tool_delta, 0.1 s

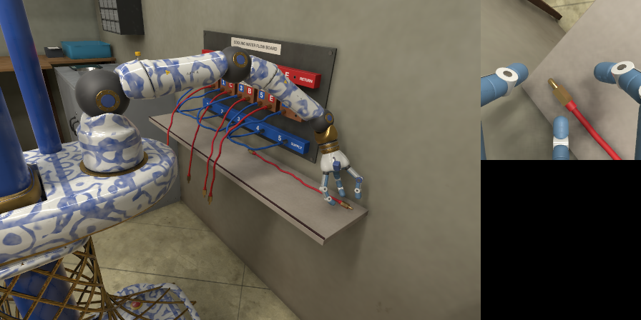R 351 505 753, 34 86 -39, -68 51 53, 72, tips 0 -44 146, 39 22 146, -38 22 147. Base. Camera 1314, 2 46 89, 100 -4 0

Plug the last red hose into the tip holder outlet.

R502505513501501500499t500500500i500500500m500500500 B500500500
